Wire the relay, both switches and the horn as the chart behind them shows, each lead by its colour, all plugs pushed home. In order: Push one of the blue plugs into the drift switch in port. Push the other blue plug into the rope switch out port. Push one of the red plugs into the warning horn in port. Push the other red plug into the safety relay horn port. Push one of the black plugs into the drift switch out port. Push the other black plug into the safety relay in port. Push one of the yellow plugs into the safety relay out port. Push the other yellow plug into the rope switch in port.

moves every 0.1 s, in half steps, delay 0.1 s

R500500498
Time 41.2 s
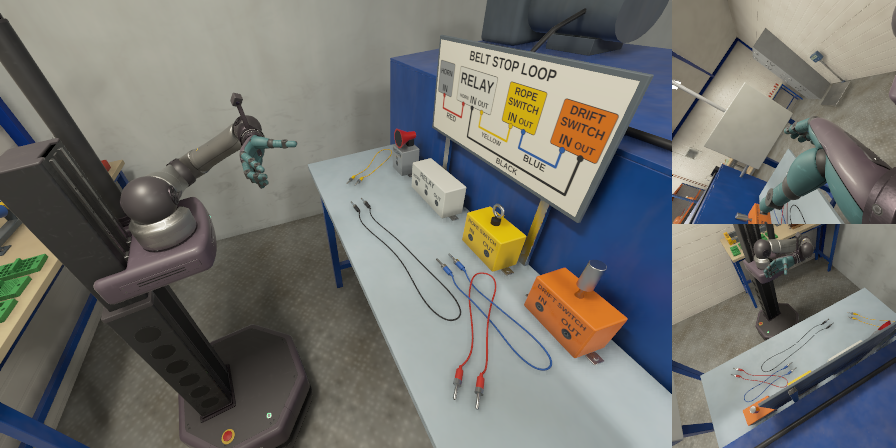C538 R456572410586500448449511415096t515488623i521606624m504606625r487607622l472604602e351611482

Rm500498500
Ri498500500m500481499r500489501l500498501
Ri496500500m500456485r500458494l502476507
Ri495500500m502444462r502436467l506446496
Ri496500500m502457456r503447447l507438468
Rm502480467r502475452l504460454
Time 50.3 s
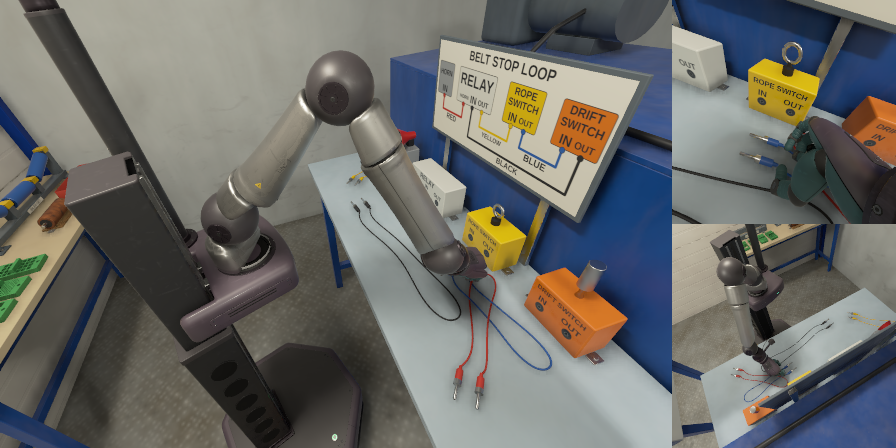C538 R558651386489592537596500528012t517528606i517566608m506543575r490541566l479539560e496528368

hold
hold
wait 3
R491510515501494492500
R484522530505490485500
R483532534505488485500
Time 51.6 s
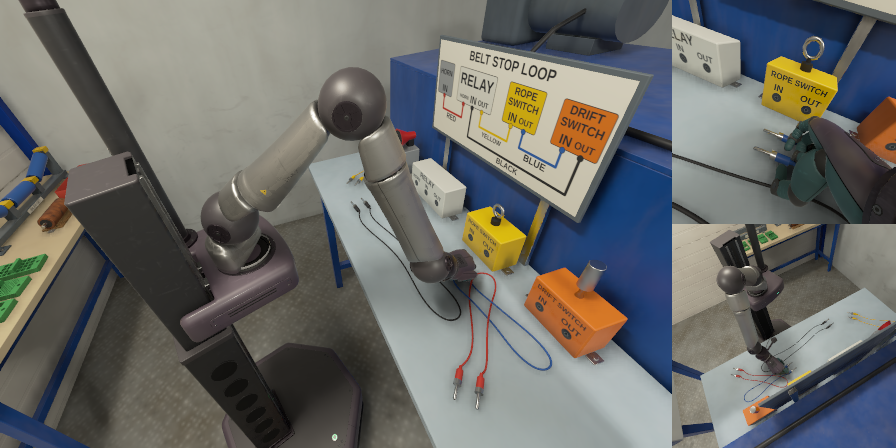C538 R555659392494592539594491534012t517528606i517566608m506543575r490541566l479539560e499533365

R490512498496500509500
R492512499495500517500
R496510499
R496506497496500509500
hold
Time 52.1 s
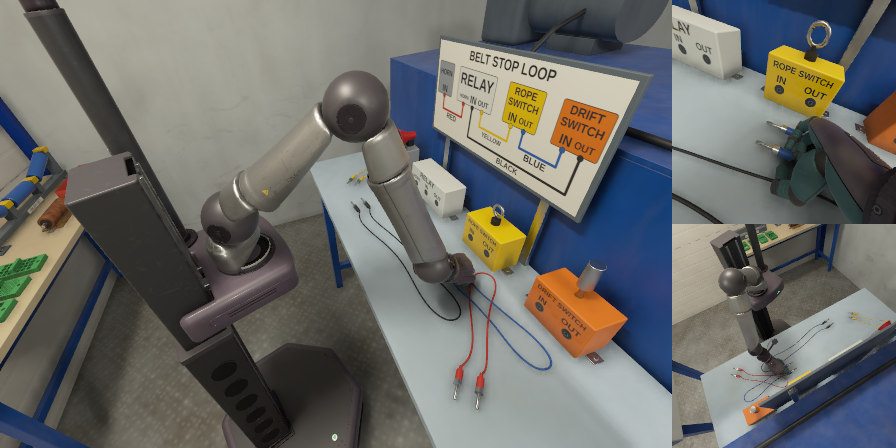C538 R554661392488592537594499534012t518528606i517566608m506543575r490541566l479539560e501535366

hold
hold
hold
Rt499499501
Rt500504501i501495500
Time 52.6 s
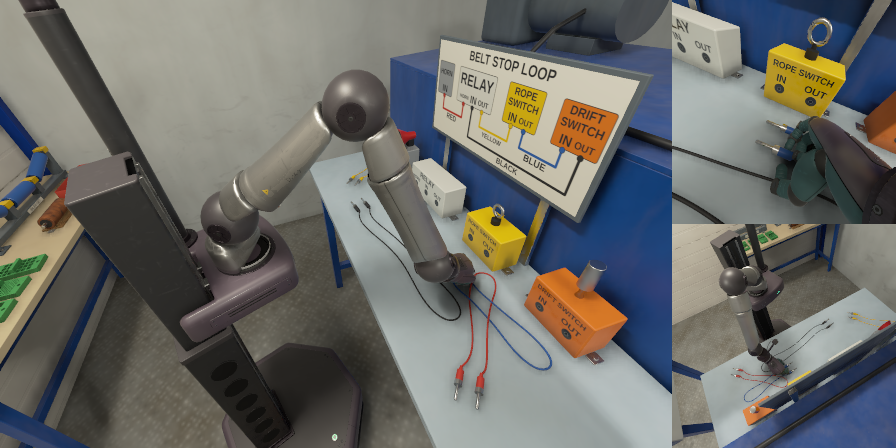C538 R554661391487592536594500534011t518528606i517566608m506543575r490541566l479539560e501535366

R498502500
hold
Rt499503500i500495500
Ri500495500
Rt499502500i500495500
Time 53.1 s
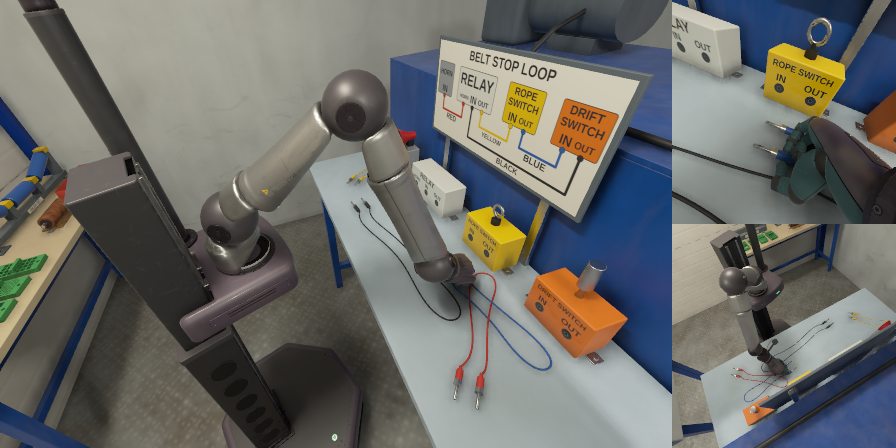C538 R554661391487592536594500534005t518532606i518560608m506543575r490541566l479539560e501535366

Ri499500500
Rt500506497i501494497m500500498r500500499l500500499
R498502500t501513494i503488493m500500497r500500497l501500497
Rt501517491i503484490m500500497
Ri502484491m500500497r500500497
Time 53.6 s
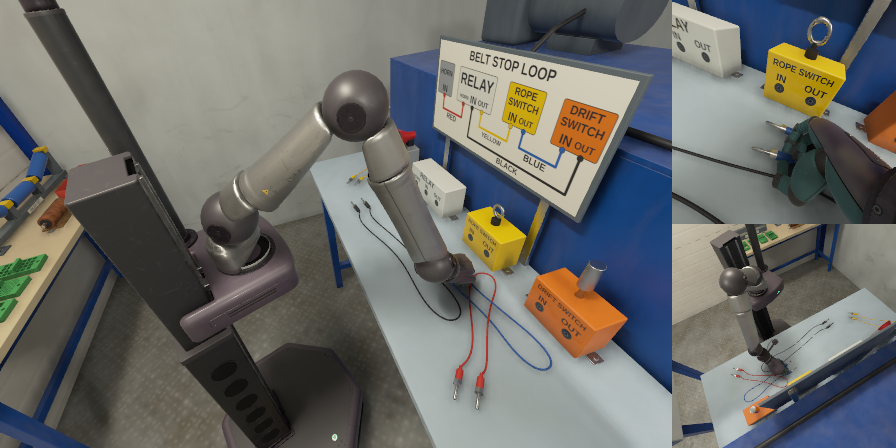C538 R554661391487592536594500534001t518534605i521557607m506543572r490540564l479539558e501535366

Rm500500497r500500497l501500497
R498498500t502516492m500500497
R498486500i502484491m500500497r500500497
R498472500t502516491m500500497r500500497l500500498
R499450496t501514493i502486492m500500497l500500498
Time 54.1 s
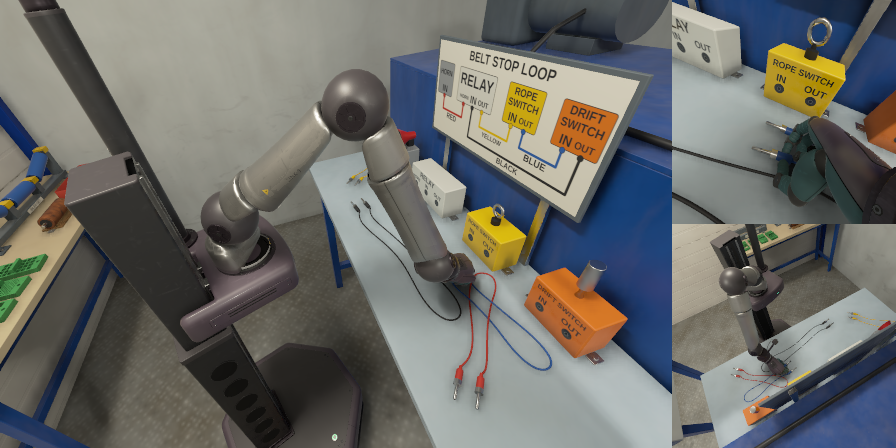C538 R554661391487592536594500534001t518534606i519557608m506543568r490540561l479539555e501535367

R500438490500504500500t501510495i501490494m500500497r500501497l500500498
R504442476500522500500t501507497i501492496m500500497l500501498
R507454463500542500500m500501498
R512466447502560500500t501508496m500501498r499501498
R514474439502568498500l500501499
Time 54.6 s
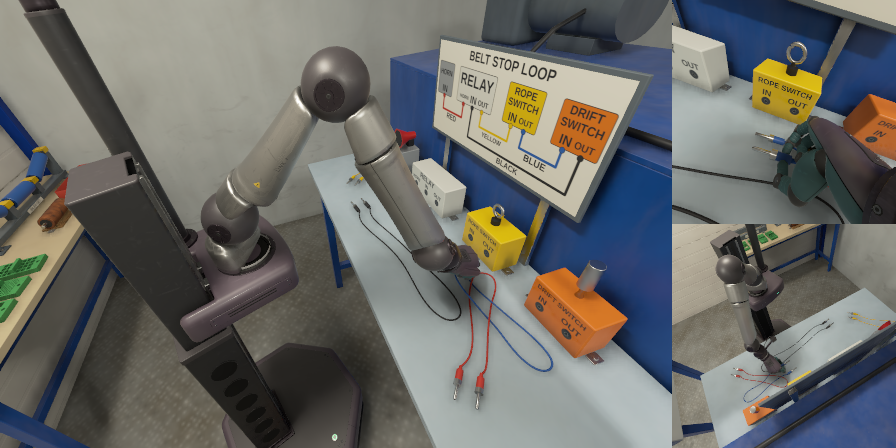C538 R555651387492592538598500521002t517534607i519557608m506544564r490541557l479540552e494527367

R512478435502570498500
R513480433500572500500m500501500r500502499l500501500
R515482434500572500500
R515486434500572500500t501509496i502491495l500501500
R516492436502572498500t501508496
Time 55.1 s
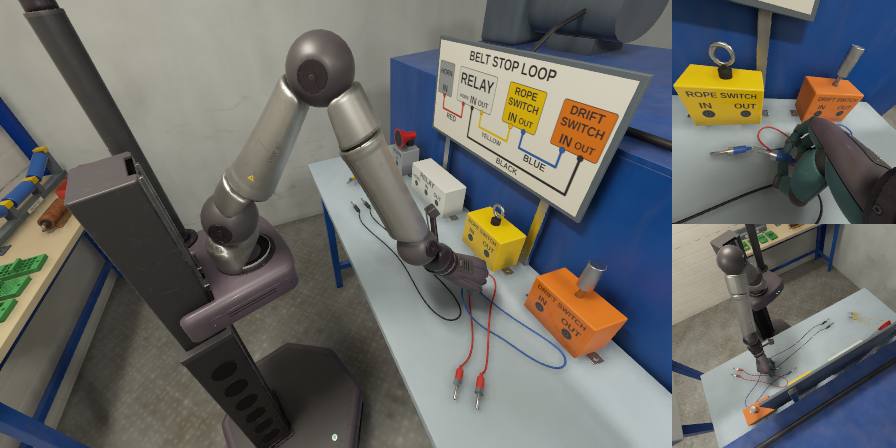C538 R559647375511592538596500473002t517534606i519557608m506545563r490543556l478541551e489522371

R517496434502572498500t501510495i502490494e512512598
R518502436502572498500t501512494i501488493e518528617
R520504437500572498500t502513493i501487492e522542630
R522510437500572498500t503515492i501486491e525560639
R524512437500572498500t503517491i501485490e525572635
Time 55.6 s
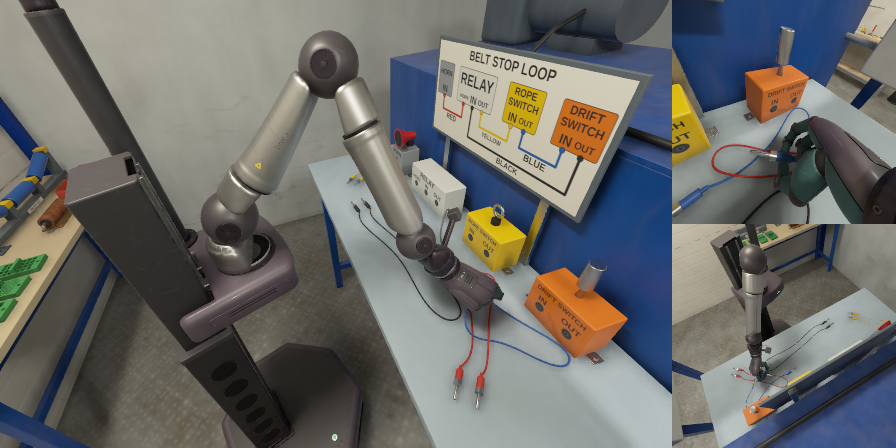C538 R564647361529591529571500430002t517534606i521556608m506545563r490543556l478542551e492525389

R524514437500572498500t503517490i502484490e524580621
R523512441498568498500e521574594
R520510451498558500500e519560563
R515508462498544500500t502515492i503486492
R508506477500528500500t502513493i502487493
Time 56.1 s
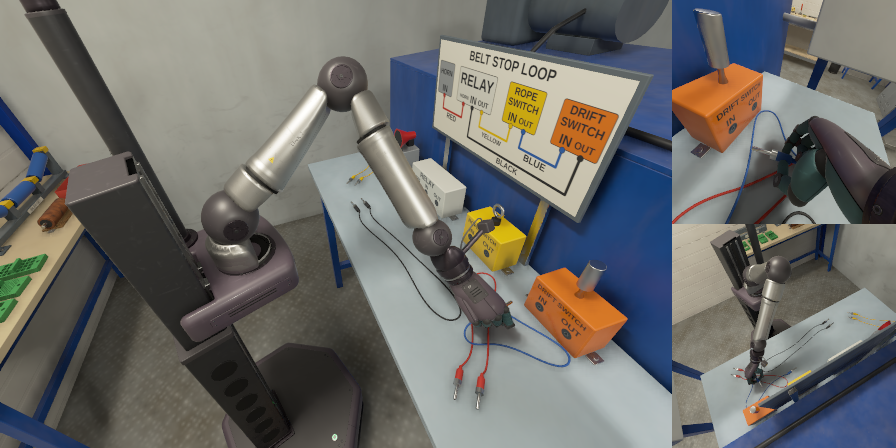C538 R569650349539591514533501406002t517534606i519556608m506545563r490543556l478542551e496538410

Rt501509496i501492496m500500499
Rt501508496
hold
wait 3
R500498498
R501498496
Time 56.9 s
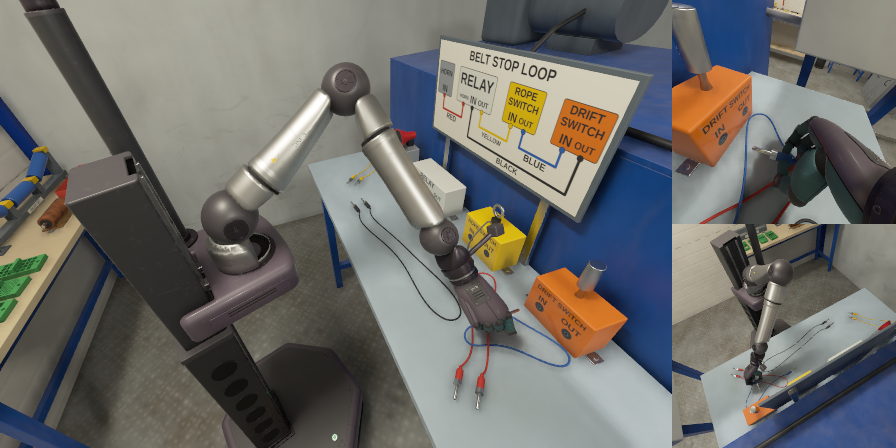C538 R569650347540591510524500403002t517534606i518557608m506545562r490543556l478542551e497541412

hold
hold
hold
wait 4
R523506508500504500500
R546514515500506500500
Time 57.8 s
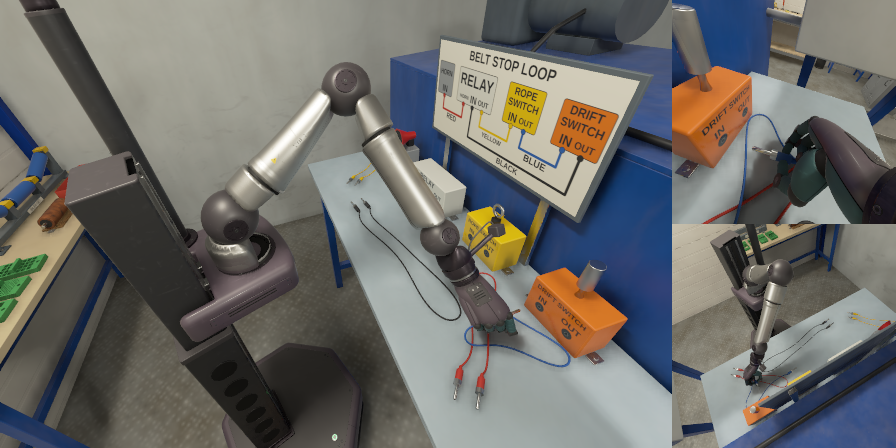C538 R570650347540591510524500403002t517534606i518557608m506545562r490543556l478542551e498541412

R557516519500508500500e519526495
R550512516e518520489
R539506511e513510484
R531502508e511506484
R529500508e509504483
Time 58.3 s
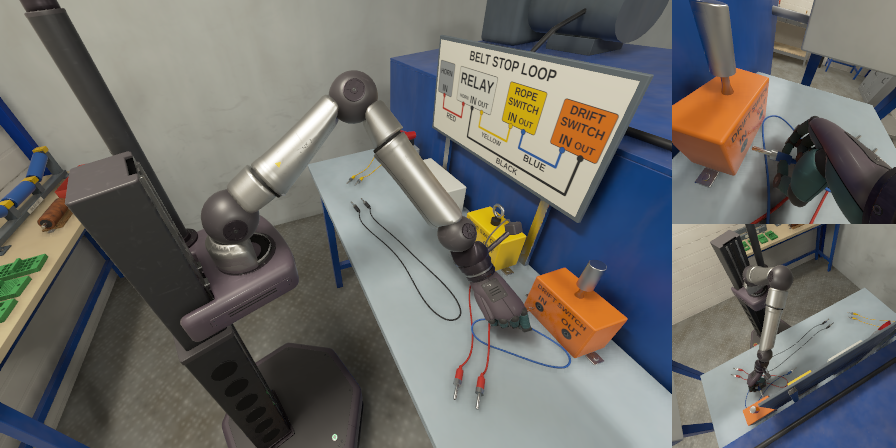C538 R580653350540591509520500402002t517534606i518557608m506545562r490543556l478542551e501544410

R527498507e509504485
R519498506e506502489
Re503500493
hold
hold
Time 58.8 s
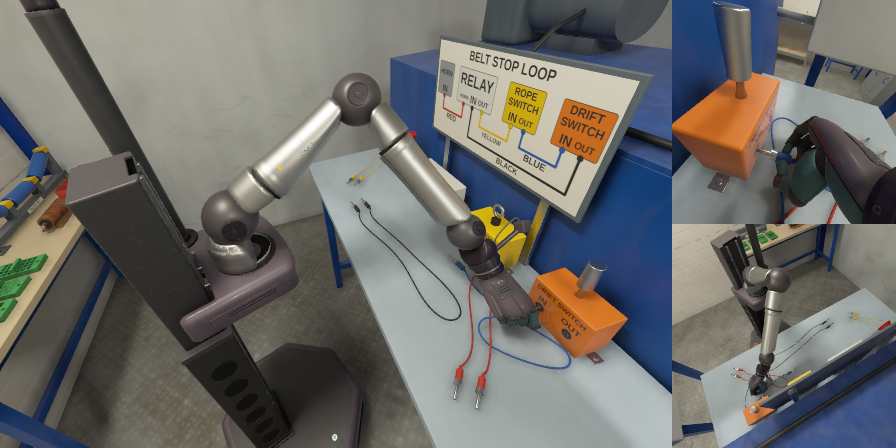C538 R584653351540591509520500402002t517534606i518557608m506545562r490543556l478542551e502545408

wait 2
R507498503t501510495i502490494m500500501
R517498507t501512494i502488493
R524498513e509504485
R530498516t502513493i502487492e509504483
R535498521t503516492i499484490e510504481
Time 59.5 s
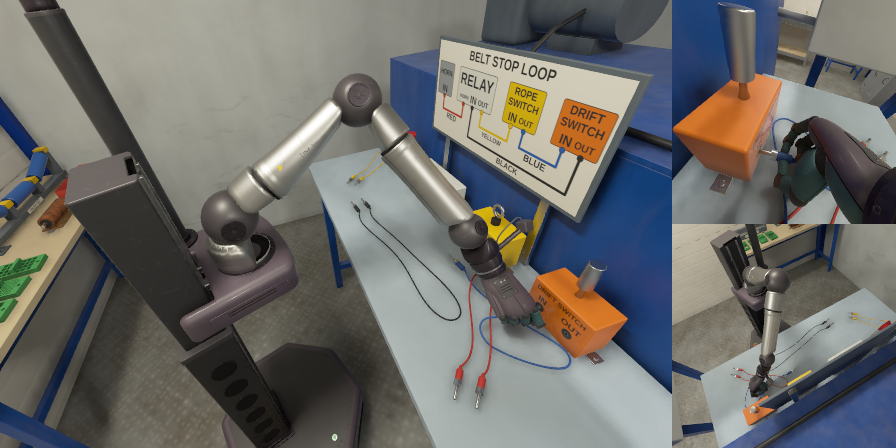C538 R585653351540591508520500402002t516534606i522557608m506545563r490543556l478542551e503545406

R533498518t504518490i500482487e510504481
R535496521t506520489i503480486e510504481
R539496522500498498500t507522487i504478484e510504479
R533498520t507524485i506477483
hold
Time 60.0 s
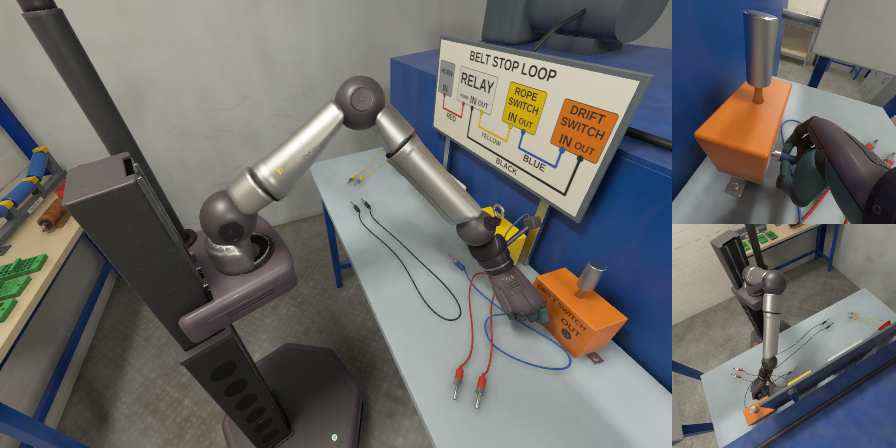C538 R590653353540591508519500402001t514535605i518557608m506545563r490543556l478542551e504546403

hold
hold
R507498505t506518490i504481488
R498498498t502506497i501493497e498490487
R496498497t500499500i500501500
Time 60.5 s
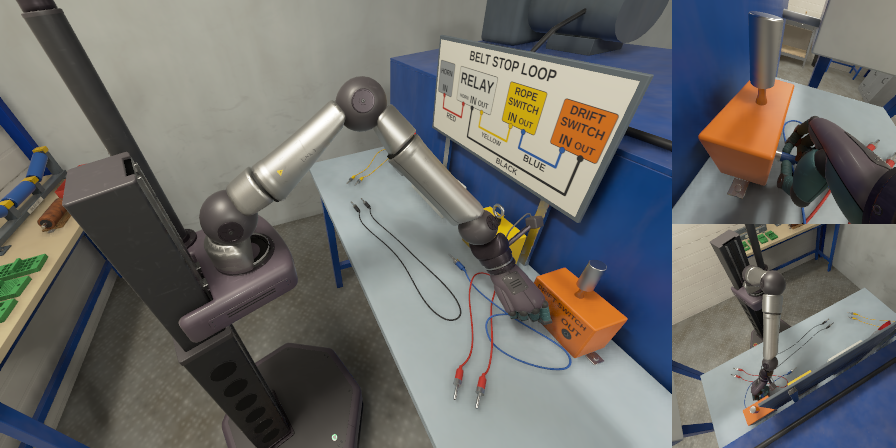C538 R591653353541591508519500402000t513536605i518557608m506545563r490543556l478542551e505546402

Rt500496501i500503500
Rt500494501i500504499
R496496499t502491501i499508499m500499505r500498504l501498504
R481480494t503495500i499508499m500500506l500499503
R465460489500498500500t503498500i499504500m500500506r500498507l501498506
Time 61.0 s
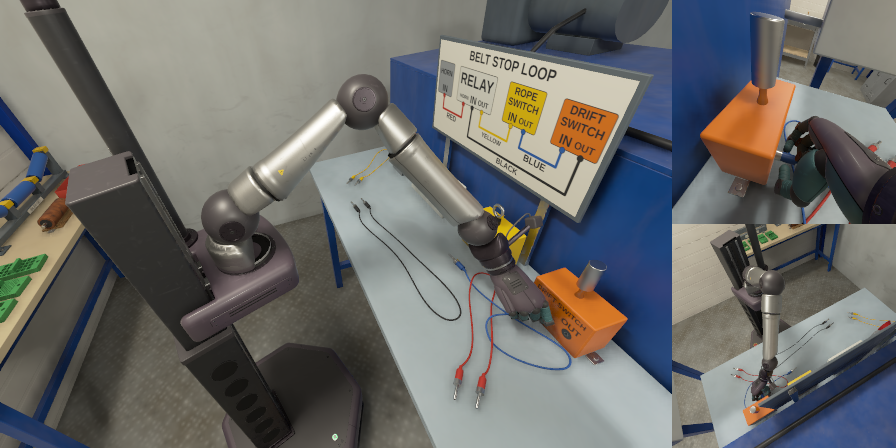C538 R591653353541591509520500402012t514528606i518564607m506544565r490542558l478541553e505544401

R450452484500488500500t503501500m500500506l500499503
R442452483500472500500m500499505r500500504l500500503
R434464481498454502500i500499500m500499504r500500502l500500502
R430472485500438502500r500500502e471482533
R429482501500430502500r500500502e482500543
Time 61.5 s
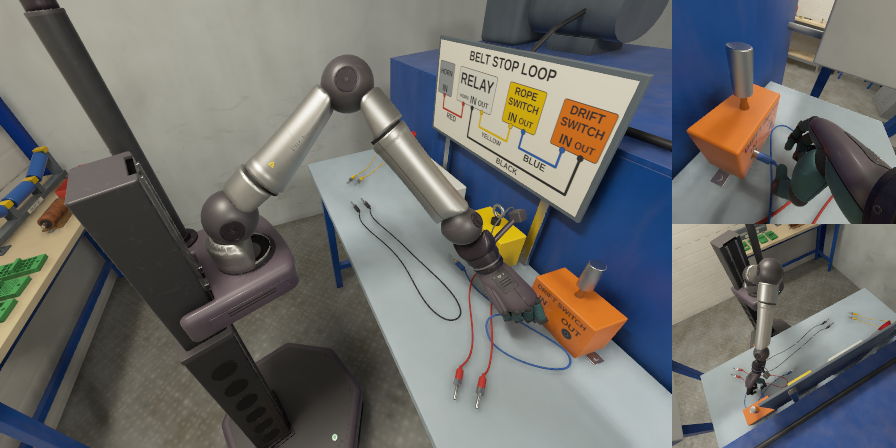C538 R581645350539591514536499407012t517528606i517567608m506544573r490541564l478540558e498536402

R433488518500426500500m500500501l501500501e491508537
R441494542500424500500r500499501e495502517
R449500555498422500500e498498500
R457504567500422500500l500499501
R464506571500424500500
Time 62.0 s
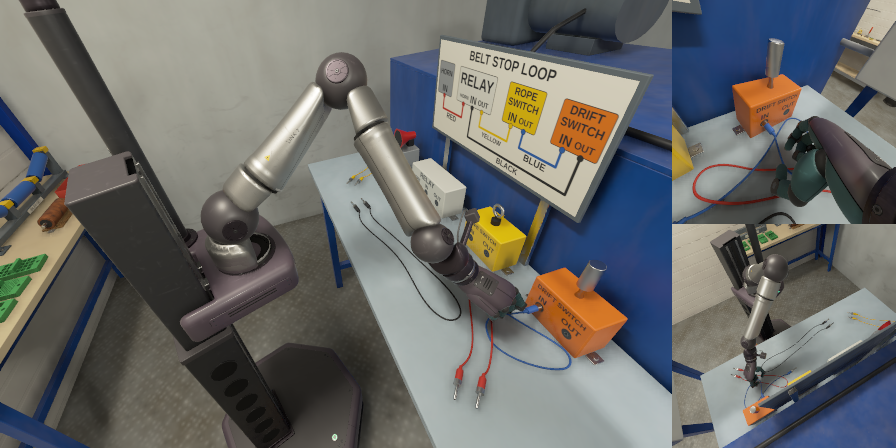C538 R568643357526592531577499437012t517528606i517566607m506543574r490540566l479540559e496536408

R474508574500424500500
R484512576500424500500
R493516578500422500500
R501518580500422500500
R509518581500424500500
